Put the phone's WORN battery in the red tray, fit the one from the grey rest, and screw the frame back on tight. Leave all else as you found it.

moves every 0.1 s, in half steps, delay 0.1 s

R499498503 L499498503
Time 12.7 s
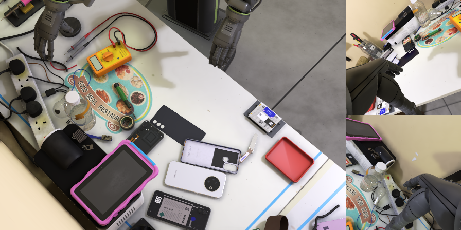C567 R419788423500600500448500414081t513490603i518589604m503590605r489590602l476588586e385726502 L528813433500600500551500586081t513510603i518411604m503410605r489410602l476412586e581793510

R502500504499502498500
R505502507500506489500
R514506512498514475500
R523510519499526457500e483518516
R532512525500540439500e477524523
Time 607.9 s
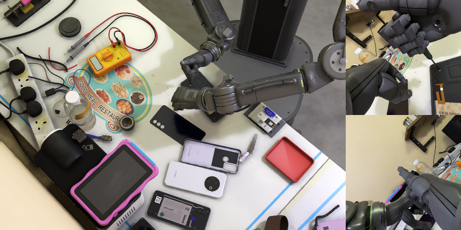C567 R510813406514490401402485488000t559578567i520536549m505535543r489534539l476531541e500814519 L500836401481598507592521468006t512474605i513447605m506463562r492466555l482467550e599780404

R527504517499418498500
R524504520499414498500
R523504523499414498500
R519504525499418498500
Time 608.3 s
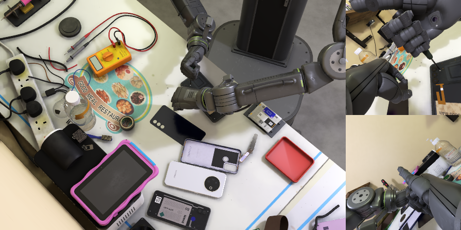C567 R515813409558490419419485444000t559578567i520536549m505535543r489534538l476531541e478804521 L500836401481598507592521468006t512474605i513447605m506463562r492466555l482467550e599780404

R516504523500422500500
R512504523500428500500
R509504522502434499500
R507504521501442497500
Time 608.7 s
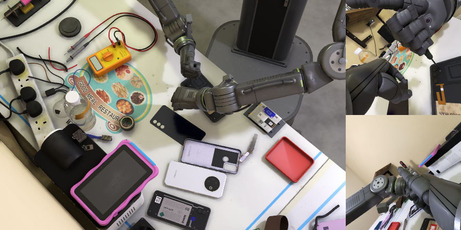C567 R519813414586490451450485415000t559578567i520536549m505535543r489534538l476531540e461790512 L499836401481598507592520468006t512474605i513447605m506463562r492466555l482467550e599780404

R504504520501446497500
R503504518499450498500
R501504519499450498500
R501504517499452498500
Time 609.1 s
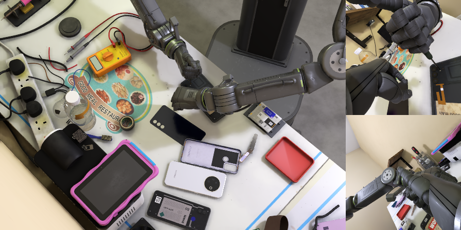C567 R519813418597490478477485404000t559578567i520536549m505535543r489534538l476531540e455783504 L500836401481598507592520468006t512474605i513447605m506463562r492466555l482467550e599780404

R499504518502452499500
R499504518502452499500
R497504519501450497500
R496504517499452498500
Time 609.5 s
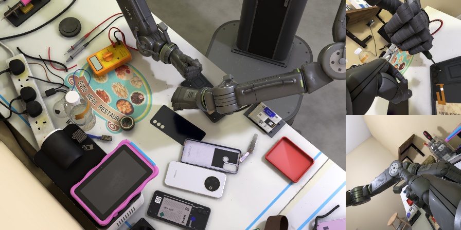C567 R519813421599491506504485401000t559578567i520536549m505535543r489534538l476531540e453779496 L500836401481598507592520468006t512474605i513447605m506463562r492466555l482467550e599780404

R496504517501452497500
R495504515502458499500
R496504512502464499500
R499502507502476499500
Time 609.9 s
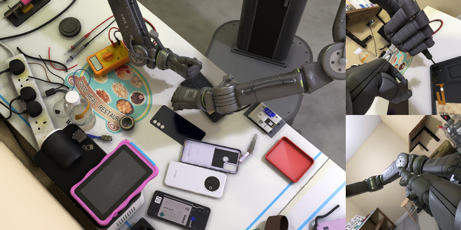C567 R518813425595491530528485405000t559578567i520536549m505535543r489534539l476531541e453778489 L500836401481598507592520468006t512474605i513447605m506463562r492466555l482467550e599780404

R500496504
R502492504501494497500
R502490504
R503490503
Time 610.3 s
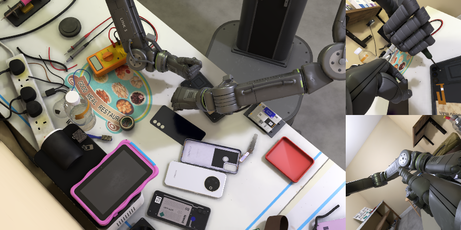C567 R518813425593490535534486407000t559578567i520536549m505535543r489534538l476531540e453777487 L499836401481598507592520468006t512474605i513447605m506463562r492466555l482467550e599780404

hold
hold
hold
R507498486498544501500
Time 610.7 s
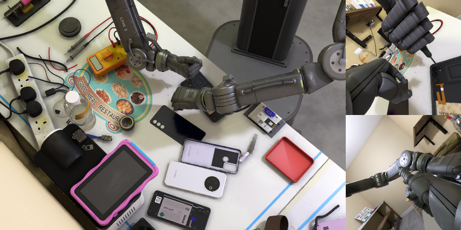C567 R518812425593490535534486407000t559578567i520536549m505535543r489534538l476531540e453777487 L499836401481598507592520468006t512474605i513447605m506463562r492466555l482467550e599780404

R512494471497586499500
R511494463499618498500
R505496461502626499500e534560618
R497502462504628500500e571594618
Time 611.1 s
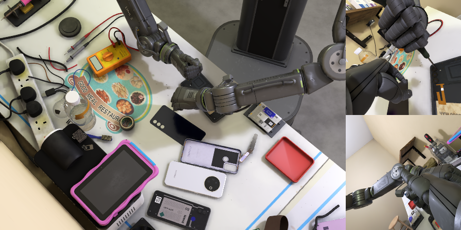C567 R519810417597488479477483404000t559578567i520536549m505535543r489534538l476531540e454782504 L499836401481598507592520468006t512474605i513447605m506463562r492466555l482467550e599780404

R491504463504628500500e618624615
R480506467504630500500e664640602
R469506472504632500500e699636571
R460508478506632498500
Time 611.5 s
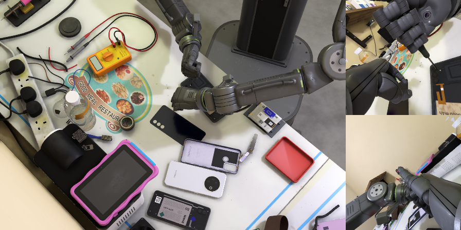C567 R515810409557488419418483445000t559578567i520536549m505535543r489534538l476531540e478804520 L500836401481598507592521468006t512474605i513447605m506463562r492466555l482467550e599780404

R456508484506634498500
R455508491506634498500
R459508495503626497500
R474506500501590497500
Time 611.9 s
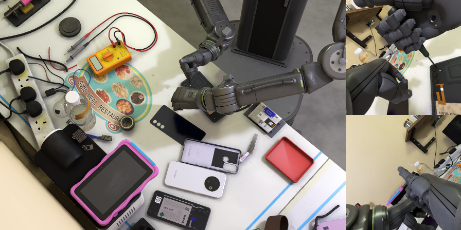C567 R505812406484489402403485517000t559578567i520536549m505535543r489534538l476531540e513818514 L500836401481598507592521468006t512474605i513447605m506463562r492466555l482467550e599780404

R490504502
R497504503
hold
R499504503
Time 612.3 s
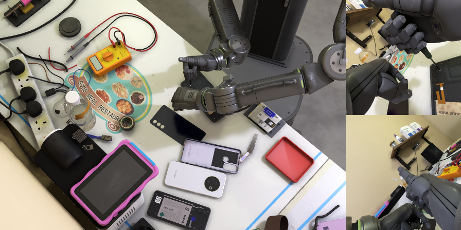C567 R503813406464489407408485537000t559578567i520536549m505535543r489534538l476531540e522819509 L500836401481598507592521468006t512474605i513447605m506463562r492466555l482467550e599780404

hold
R503502501
hold
hold
R501502502
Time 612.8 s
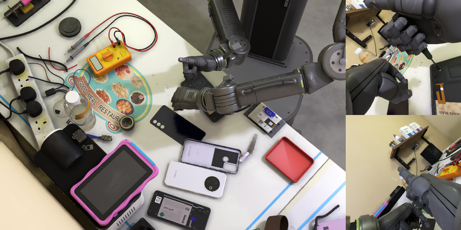C567 R503813406464489407408485537000t559578567i520536549m505535543r489534539l476531541e522819509 L500836401481598507592521468006t512474605i513447605m506463562r492466555l482467550e599780404

R503504503
R505504502500492500500
R510504502500482500500
R512504502500470500500e454498526
R514504503499462498500
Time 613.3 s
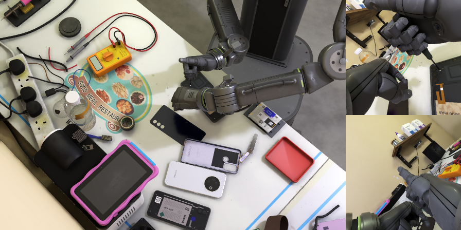C567 R504813406472490404406484529000t559578567i520536549m505535543r489534539l476531541e519818511 L500836401480598507592521468006t512474605i513447605m506463562r492466555l482467550e599780404

R519504503499452498500
R522504506499444498500
R524504510497434499500
R526504511497428499500
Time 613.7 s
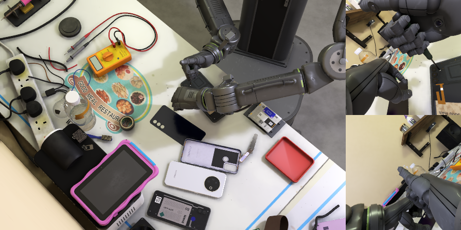C567 R508813406503490401401485498000t559578567i520536549m505535543r489534539l476531541e506816518 L500836401480598507592521468006t512474605i513447605m506463562r492466555l482467550e599780404

R526504515499422498500
R527504517499418498500
R526502520499416498500
R522504521499416498500
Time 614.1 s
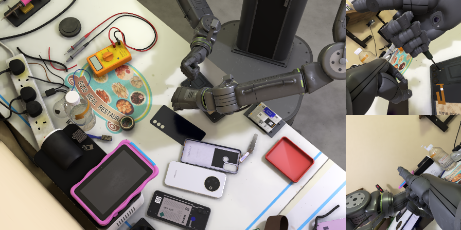C567 R514813408548490413413485454000t559578567i520536549m505535543r489534538l476531541e484807522 L500836401481598507592521468006t512474605i513447605m506463562r492466555l482467550e599780404

R519504525500418500500
R516504523502420499500
R512504523502428499500
R507504523502434499500
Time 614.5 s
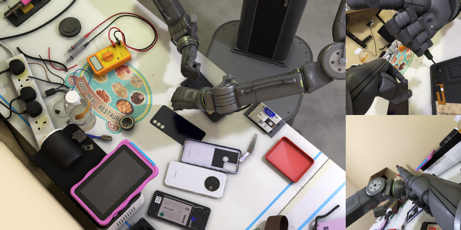C567 R518813413582490443442485420000t559578567i520536549m505535543r489534538l476531540e464793514 L499836401481598507592520468006t512474605i513447605m506463562r492466555l482467550e599780404

R505504522501442497500
R504504520501448497500
R503504518499450498500
R503504518499452498500
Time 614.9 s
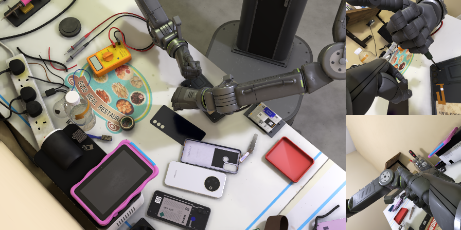C567 R519813417595490471470485406000t559578567i520536549m505535543r489534538l476531541e456784506 L500836401481598507592520468006t512474605i513447605m506463562r492466555l482467550e599780404

R501504517500452500500
R499504518502452499500
R497504519501450497500
R496504517501450497500
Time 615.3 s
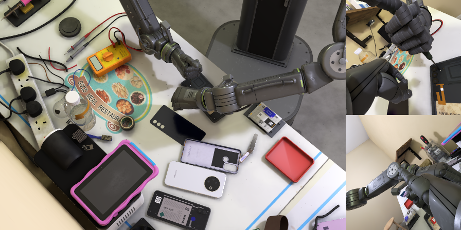C567 R519813420600490499497485401000t559578567i520536549m505535543r489534539l476531541e453780498 L500836401481598507592520468006t512474605i513447605m506463562r492466555l482467550e599780404

R496504517501452497500
R496504517502454499500
R495504515500458500500
R496504512502464499500
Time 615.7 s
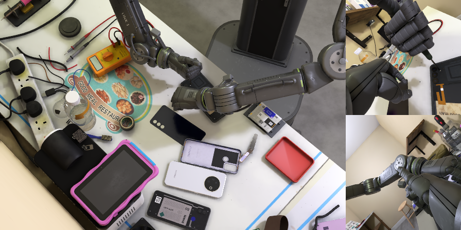C567 R518813424596491525523485404000t559578567i520536549m505535543r489534539l476531541e453778490 L500836401481598507592520468006t512474605i513447605m506463562r492466555l482467550e599780404

R498500510502476499500
R500496506501486497500
R502492504
R503490501
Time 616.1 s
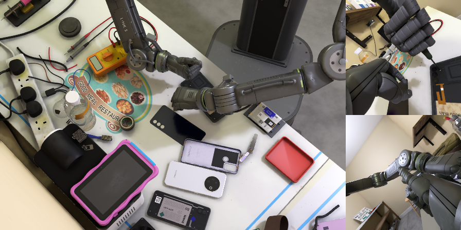C567 R518813425593490535533485407000t559578567i520536549m505535543r489534538l476531541e453778487 L499836401481598507592520468006t512474605i513447605m506463562r492466555l482467550e599780404

R503490501
hold
hold
hold
